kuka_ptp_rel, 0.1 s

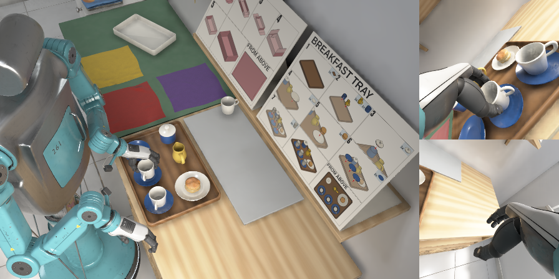R joints 12 18 -13 133 7 -100 24, 415 -219 173, 0 0 -100, 100 -6 0, 66, tips 15 6 124, 22 87 126, 4 87 126. L joints 4 21 -56 126 -34 -98 74, 327 131 67, 13 6 -99, -90 -40 -14, 51, tips 15 -13 124, 21 -79 125, 4 -80 126. Torso joints 361. Base. Camera 746 -767 1392, -12 62 -77, 98 18 -1

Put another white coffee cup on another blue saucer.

R: GRIP(66.3)
L: PTP_REL {A1 0.07, A2 -0.08, A3 0.27, A4 -0.05, A5 0.59, A6 -0.12, A7 -0.24}
L: GRIP(35.9)
